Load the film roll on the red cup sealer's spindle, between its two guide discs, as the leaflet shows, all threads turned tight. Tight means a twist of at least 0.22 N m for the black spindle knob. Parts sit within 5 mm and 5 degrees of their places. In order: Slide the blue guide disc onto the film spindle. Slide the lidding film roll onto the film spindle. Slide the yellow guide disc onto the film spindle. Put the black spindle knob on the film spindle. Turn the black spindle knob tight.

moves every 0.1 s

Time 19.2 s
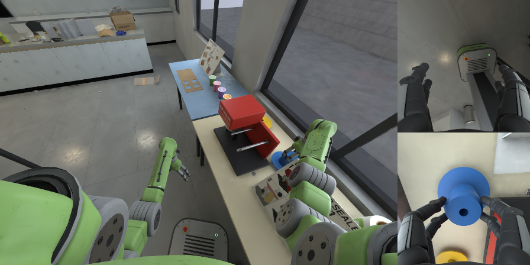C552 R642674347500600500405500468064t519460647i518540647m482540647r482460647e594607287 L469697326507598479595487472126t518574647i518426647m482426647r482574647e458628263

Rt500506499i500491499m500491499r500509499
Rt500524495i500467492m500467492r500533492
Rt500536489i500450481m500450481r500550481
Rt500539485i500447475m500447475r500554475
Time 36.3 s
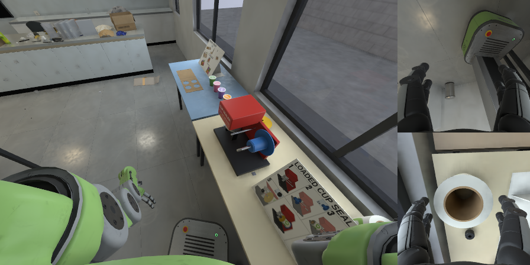C551 R699665256500600500405500468126t519426647i518574647m482575646r482426647e622600246 L411740290522582447598482513126t518574647i518426647m482426647r482574647e432635281

R499511499
R499509499
R499508499
R499506499
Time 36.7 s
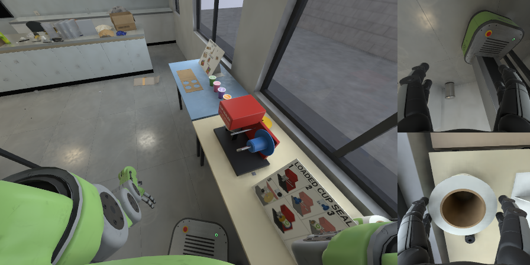C551 R699670256500600500405500468126t519426647i518574647m482575646r482426647e622601246 L411740290522582447598482513126t518574647i518426647m482426647r482574647e432635281

R499503499
hold
hold
Rt500503500i500497500m500496501r500503500
Rt500505500i500495500m500494501r500505500
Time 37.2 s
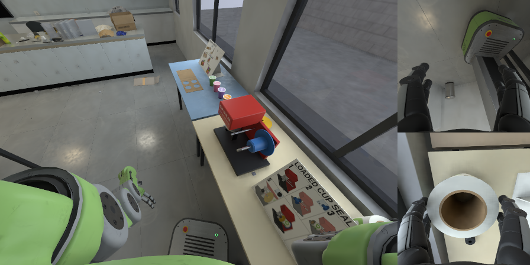C551 R699671256500600500405500468126t519427647i518573647m482574646r482427647e622601246 L411740290522582447598482513126t518574647i518426647m482426647r482574647e432635281

hold
Rt500504500i500496500m500496500r500504500
Ri500496500m500496500r500504500
Rt500503500i500496500r500504500
Ri500496500m500496500r500499500
Rt500498500i500501500
Rm500497500
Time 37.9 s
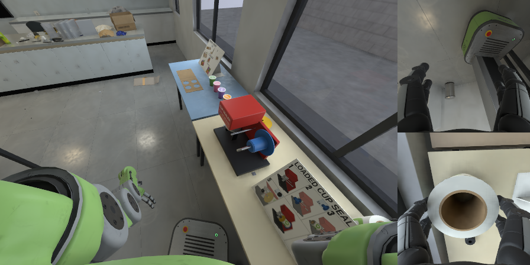C551 R699671256500600500405500468119t519432647i518566647m482564647r482432647e622602246 L411740290522582447598482513126t518574647i518426647m482426647r482574647e432635281

Rt500515503i500478503m500480503r500523504
Rt500533502i500453500m500456500r500548501
Rt500545499i500436491m500437491r500566492
Ri500436491m500437490
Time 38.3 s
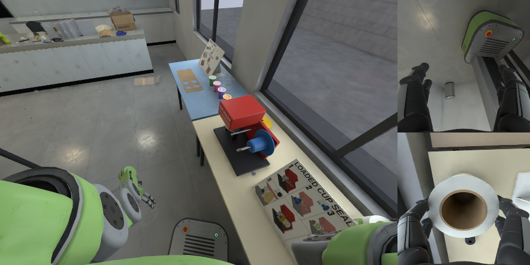C551 R699671256500600500405500468111t519436648i518564647m482562647r482437648e622601246 L411740290522582447598482513126t518574647i518426647m482426647r482574647e432635281

Rr500563492
hold
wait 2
R499492499
R498483500
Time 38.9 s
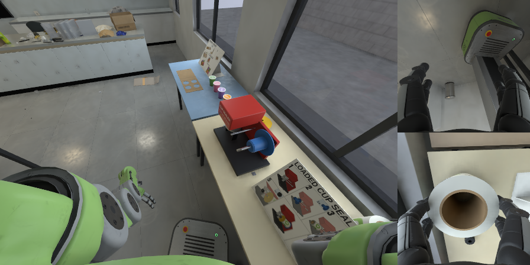C551 R698670256499600500405499469111t520436647i518564647m482562647r482437648e622601246 L411740290522582447598482513126t518574647i518426647m482426647r482574647e432635281

R498467504
R495454510
R488444520
R481442530
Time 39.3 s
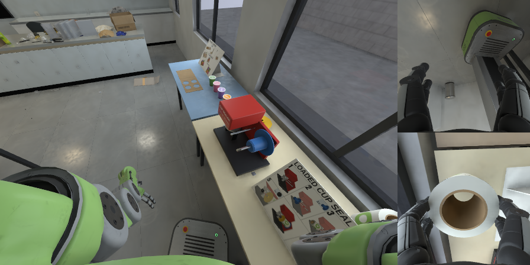C551 R695653262500600500405500469111t520436647i518564647m482562647r482437648e619598248 L411740290522582447598482513126t518574647i518426647m482426647r482574647e431635281

R477444537
R473450541501500500500
R470454543502500498500
R467457543502500496500
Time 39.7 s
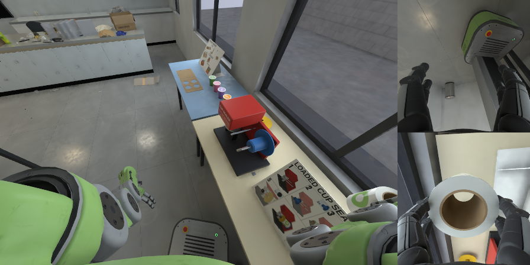C552 R684634278503600501405503469111t520437647i518564647m482562647r482437648e612592254 L411740290522582447598482513126t518574647i518426647m482426647r482574647e431635280

R465460543502499494500
R462461543503499493500
R459464543504500491500e466496512
R457466543504500489500e463500511
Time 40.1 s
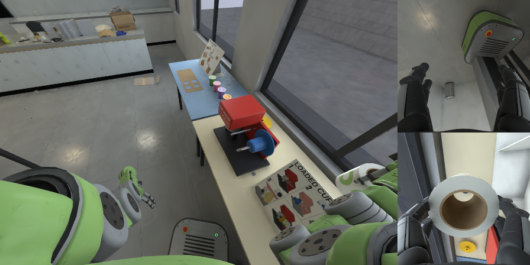C552 R671622294513599504406514469111t520437647i518564647m482562647r482437648e600591259 L411740290522582447598482513126t518574647i518426647m482426647r482574647e432635280

R454468543504500487500i501436491m501436490r501562492
R453470542505500486500
R451473540505500486500
R449475539505500486500i501436491m501436490r501562492e469518512
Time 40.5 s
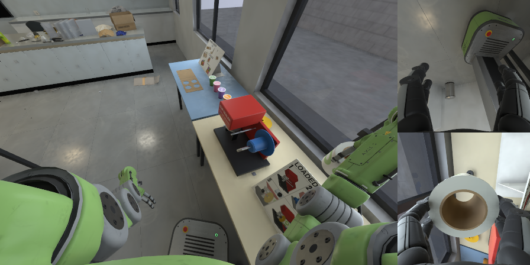C552 R651610314535593511412536471111t520437647i518564647m482562647r482437648e585595263 L411740290522582447598482513126t518574647i518426647m482426647r482574647e432635280

R447478537505499486500i501436491m501436490r501562492 Le499499502
R446481535505499486500i501436491m501436490r501561492
R444483533505500486500i501436491m501437490r501561492
R442486532505500486500i501435491m501437490r501561492
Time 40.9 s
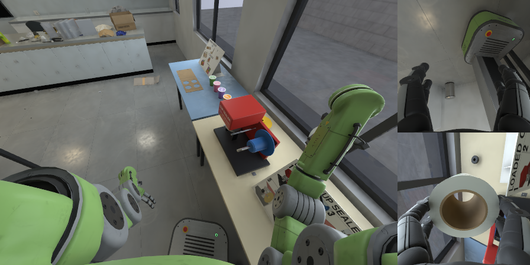C552 R629603329553583517421556474111t520437648i518564647m482562647r482437648e572602267 L412740290522582447598482513126t518574647i518426647m482426647r482574647e432635280

R440489529505500486500t498542499i501435491m501437491r502561493
R439492527505499486500i502435491m502437490r502561492
R438496524505499486500i502435491m502437490r502561492
R438499522505500486500i502435491m502437491r502561493
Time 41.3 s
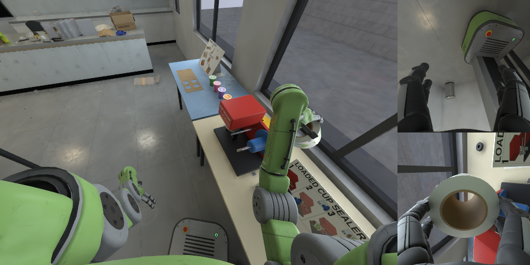C552 R604601340568569523434572478111t519437648i518564647m482562647r482437648e558607268 L412741290522582447598482513126t518574647i518426647m482426647r482574647e432635280

R437503519505500486500i502435491m502437491r502561493
R437506516504500485500i502435491m502437491r502561493
R437510512504500485500i502435491m502436490r502561492
R437514509505499485500i502435491m502436490r502561492
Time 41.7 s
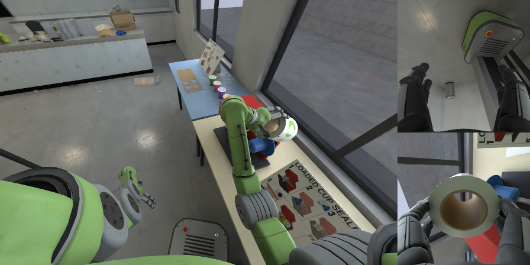C552 R577604347581553526450585484111t519437648i518564647m482562647r482437648e547612268 L412741290522582447598482513126t518574647i518426647m482426647r482574647e433635280

R438518505505499485500i502435491m502437491r502561493
R439521502504500485500i502435491m502437491r502561492
R441526499504500485500i502435491m502437491r502561492e477505499
R443530496505500485500i502435491m502437491r502560493e477505500
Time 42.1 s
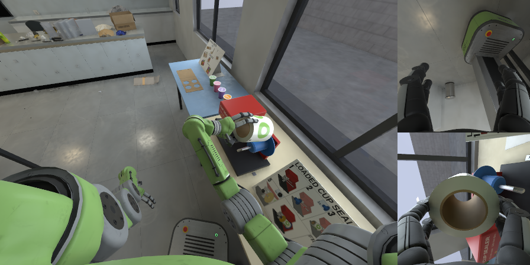C552 R552614348590533530469594490111t519437648i518564647m482562647r482437648e537615267 L412741290522582447598482513126t518574647i518426647m482426647r482574647e433635280

R445534492505500485500i502435491m502437491r502560493e476506501
R448536489504500486500i502435491m502437491r502560492e474504504
R453540487504500486500i502435491m502437491r502560492e474502505
R460543485503500487500i502435491m502437491r502560492
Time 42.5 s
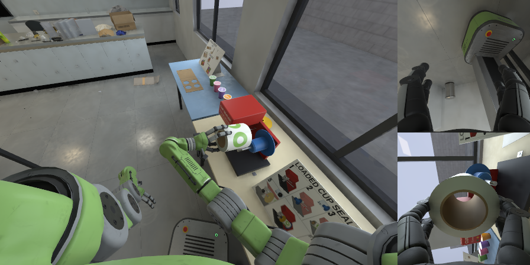C552 R531629344594513531487599497111t519437648i518565647m482563647r482438648e526617268 L412741290522582447598482513126t518574647i518426647m482426647r482574647e433635280

R472541485502500490500i502435491m502437491r502560493
R483537487502500493500i502434491m502437491r502560492
R490537488501500494500i502434491m502437491r502560493e481493509
R497543487501500495500i502434491m502437491r502560493e484497509
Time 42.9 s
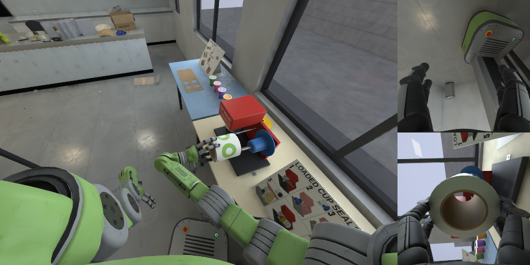C552 R523646339595503532497600499111t519437648i518565647m482563647r482438648e518617270 L412741290522582447598482513126t518574647i518426647m482426647r482574647e433635280

R505545486501500496500i502434491m502437491r502560493e490508506
R516534492i502434491m502437491r502560493 Le500501501
R524516500i502434491m502437491r502560493
R530503505i502434491m502437491r502559493
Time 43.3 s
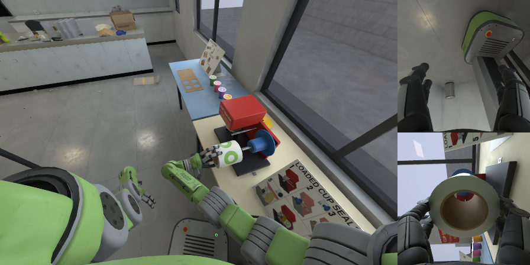C552 R530658337595501532499600500111t519438648i518565647m482563647r482438648e519621270 L412740290522582447598482513126t518574647i518426647m482426647r482574647e433635280

R532500507i502434491m502437491r502560493
R532497509i502434491m502437491r502560493
R530497508501500498500i502434491m502437491r502559493
R524497506i502434491m502437491r503559493
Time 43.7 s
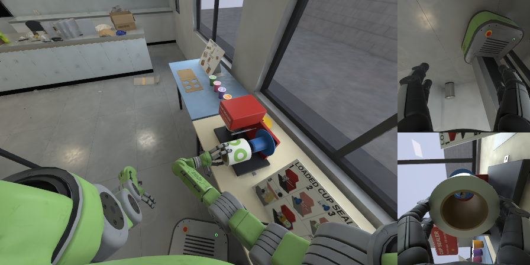C552 R542658341595502531498600500111t519437648i518565647m482563647r482438648e528626268 L412740290522582447598482513126t518574647i518426647m482426647r482574647e433635280

R516497504t498541499i502434491m502437491r503559493
R508497501i503434491m503437491r503559493
Ri503434491m503437491r503559493
Ri503434491m503437491r503559493
Ri503434491m503437491r503559493
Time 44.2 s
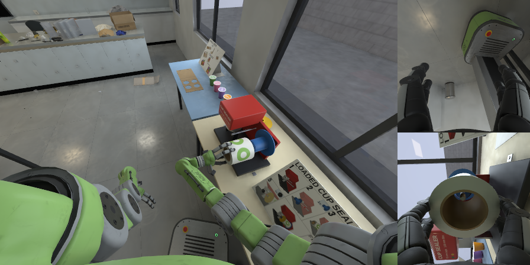C552 R545658342595501532499600500111t519437648i518565647m482563647r482438648e530627267 L412740290522582447598482513126t518574647i518426647m482426647r482574647e433635280

R501498499501500498500i503434491m503436491r503559493
Ri503434491m503436491r503559493
R503497499500500497500i503434491m503436491r503559493
R507496500i503434491m503436491r503559493
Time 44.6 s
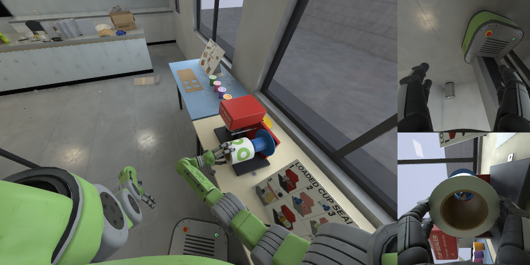C552 R545658342595500532500600500111t519437648i518565647m482563647r482438648e530627267 L412740290522582447598482513126t518574647i518426647m482426647r482574647e433635280

R510497502501499497500i503434491m503436491r503559493
R511497502i503434491m503436491r503559493
R511498502i503434491m503436491r503559493
R510497501i503434491m503436491r503559493
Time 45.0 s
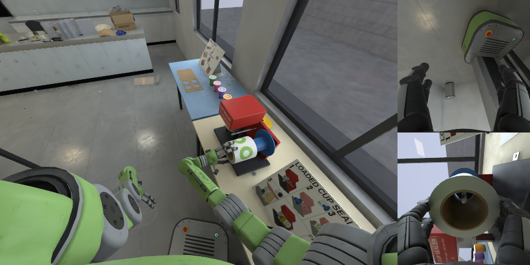C552 R549658344595499532501600500111t519437648i518565647m482563647r482438648e532628266 L412740290522582447598482513126t518574647i518426647m482426647r482574647e433635280

R510498502i503434491m503436491r503559493
R512498502i503433491m503436491r503559493
R518498504i503433491m503436491r503559493
R526497507i503433491m503436491r503559493
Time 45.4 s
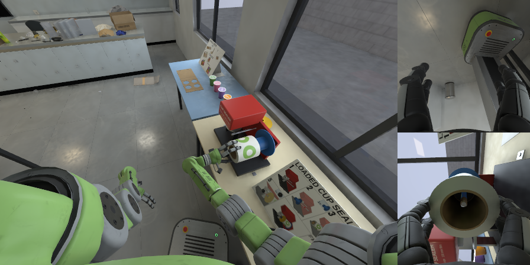C552 R554658346595499532501600500111t519437648i518565647m482563647r482438648e535629266 L412740290522582447598482513126t518574647i518426647m482426647r482574647e433635280

R532497508i503433491m503436491r503559493
R532497508i503433491m503436491r503559493
R526498507i503433491m503436491r503559493
R519499505i503433491m503436491r503559493
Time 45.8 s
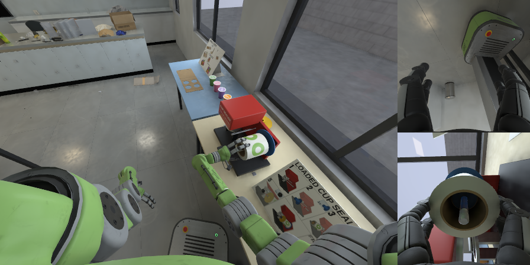C552 R566658350595499532501600500111t519437648i518565647m482563647r482438648e540631265 L412740290522582447598482513126t518574647i518426647m482426647r482574647e432635280

R513499502i503433491m503436491r503559493
R509499501i503433491m503436491r503559493
R506499500i503433491m503436491r503559493
Ri503433491m503436491r503559493
